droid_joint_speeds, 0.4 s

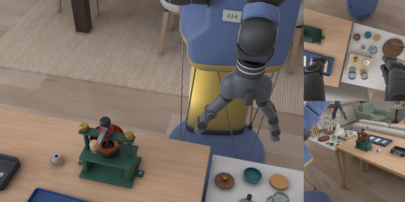R joints 136 25 -121 109 -68 35 79, 701 -93 282, 0 0 -100, 0 100 0, 152, tips 0 -92 177, 15 90 178, -15 90 178. Torso joints 526. Camera 1327 -257 925, -74 -5 -67, -7 100 0

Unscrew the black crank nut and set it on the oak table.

[0.00, 0.01, 0.00, 0.01, 0.00, 0.00, 0.00, 0.00, 0.000, 0.000, 0.000, 0.000, 0.000, 0.000, 0.000, 0.000, 0.000, 0.000]
